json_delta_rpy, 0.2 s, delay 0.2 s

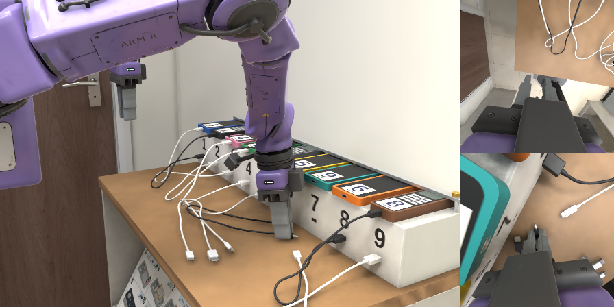R 528 -156 14, 10 -12 -99, -74 -67 1, 9. L 370 273 172, 0 0 -100, 0 -100 0, 26. Base. Camera 73 -811 387, 45 85 -27, 88 -47 0

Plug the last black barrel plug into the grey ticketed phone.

{"right": {"position": {"x": -0.2, "y": 0.9, "z": 20.7}, "grip": 0.00}}
